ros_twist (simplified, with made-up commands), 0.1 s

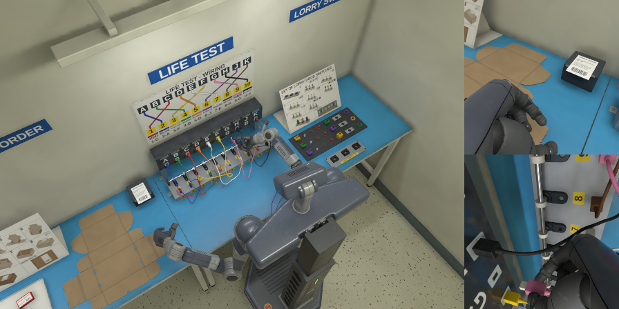R 684 -74 173, 65 76 0, 0 0 -100, 4, tips 15 33 124, 16 59 125, 7 45 63, -10 43 56, -22 42 51. L 405 497 176, 49 -42 -77, -65 -76 0, 12, tips 15 -28 125, 15 -66 125, 7 -43 74, -10 -40 66, -22 -40 59. Base. Camera -358 489 1855, 48 -25 -84, -52 -85 -5

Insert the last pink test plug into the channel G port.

right_twist: {linear: {x: 0.067, y: 0.000, z: 0.001}, angular: {x: 0.00, y: 0.00, z: 0.00}}
right_gripper: {position: 0.000}
right_thumb: {thumb_x: 0.000, thumb_y: 0.000, thumb_z: 0.000}
right_index: {index_x: 0.003, index_y: -0.016, index_z: 0.000}
right_middle: {middle_x: 0.000, middle_y: 0.000, middle_z: 0.000}
right_ring: {ring_x: 0.000, ring_y: 0.000, ring_z: 0.000}
right_little: {little_x: 0.000, little_y: 0.000, little_z: 0.000}
left_twist: {linear: {x: 0.000, y: 0.000, z: 0.000}, angular: {x: 0.00, y: 0.00, z: 0.00}}
left_gripper: {position: 0.012}
left_thumb: {thumb_x: 0.000, thumb_y: 0.000, thumb_z: 0.000}
left_index: {index_x: 0.000, index_y: 0.000, index_z: 0.000}
left_middle: {middle_x: 0.000, middle_y: 0.000, middle_z: 0.000}
left_ring: {ring_x: 0.000, ring_y: 0.000, ring_z: 0.000}
left_little: {little_x: 0.000, little_y: 0.000, little_z: 0.000}
cmd_vel: {linear: {x: 0.000, y: 0.000}, angular: {z: 0.00}}
